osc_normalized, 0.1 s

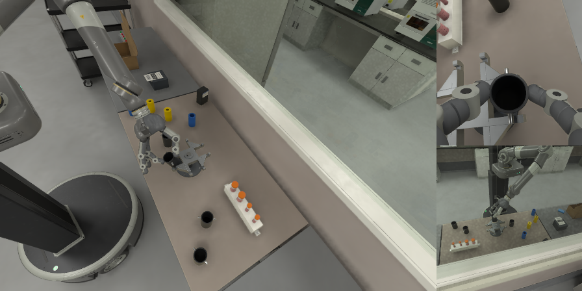R 432 -302 134, 3 -68 -73, -86 36 -37, 39, tips 0 -33 176, 30 95 176, 0 30 178, -30 95 176. Camera 226 -703 788, 48 38 -79, 72 -69 11

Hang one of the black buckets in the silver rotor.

[0.017, -0.004, -0.061, 0.000, 0.000, 0.000, 0.68, 0.000, 0.000, 0.000, 0.000, 0.000, 0.000, 0.000, 0.000, 0.000, 0.000, 0.000, 0.000]
